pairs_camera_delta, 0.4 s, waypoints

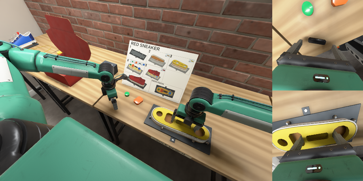R 240 173 564, 0 68 73, 88 35 -33, 100. L -136 59 663, 1 68 74, 36 68 -63, 107. Base. Camera 571, 0 -68 -73

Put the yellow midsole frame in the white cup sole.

R: position x=+0 y=+6 z=+8 rotation rx=-0.1 ry=+0.0 rz=+0.0 grip=+10 | L: position x=+0 y=+0 z=+0 | base forward=+0 left=+0 turn_left=+0.0
